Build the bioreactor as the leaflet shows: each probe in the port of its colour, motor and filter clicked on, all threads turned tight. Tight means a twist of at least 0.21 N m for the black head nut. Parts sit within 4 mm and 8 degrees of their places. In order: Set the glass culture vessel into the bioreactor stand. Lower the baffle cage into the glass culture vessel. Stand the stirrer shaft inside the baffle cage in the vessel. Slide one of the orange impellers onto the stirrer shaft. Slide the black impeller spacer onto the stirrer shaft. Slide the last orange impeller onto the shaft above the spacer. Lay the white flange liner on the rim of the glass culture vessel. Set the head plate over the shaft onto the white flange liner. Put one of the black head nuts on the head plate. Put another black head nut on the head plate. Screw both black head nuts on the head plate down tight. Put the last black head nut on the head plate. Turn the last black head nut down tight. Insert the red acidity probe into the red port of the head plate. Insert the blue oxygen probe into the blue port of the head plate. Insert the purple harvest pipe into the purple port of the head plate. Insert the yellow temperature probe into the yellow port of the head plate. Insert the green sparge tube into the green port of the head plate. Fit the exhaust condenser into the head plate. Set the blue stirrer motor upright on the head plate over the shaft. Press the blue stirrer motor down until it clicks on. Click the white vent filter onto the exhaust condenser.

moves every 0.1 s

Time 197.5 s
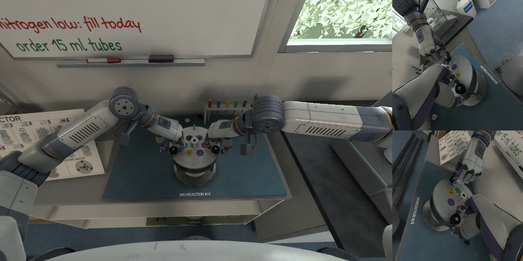C551 R518613323500600500408500538019t515523624i515572626m507543574r491540565l479539559e619557293 L480613323500600500400500500021t515478625i515428626m507456574r490460565l479461559e388590288 E500550

R499499501501459500500 L500500499500461500500
R499500501500454500500 L500500499500456500500
R499500500500450500500 L500500500500455500500
R500500500500447500500 L500500500500467499500
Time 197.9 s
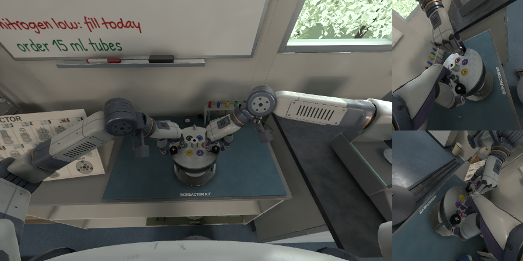C550 R518613323501600500400501490019t515523624i515572626m507543574r490540566l478539559e615558298 L480613323500600500411500454021t515478625i515428626m507456574r490460566l478461560e385591284 E500550

R500500500500443500500 L500500501500484499500
R500500500500441500500
R499500500499441500500 L500500500
R499500500500457500500e466500521
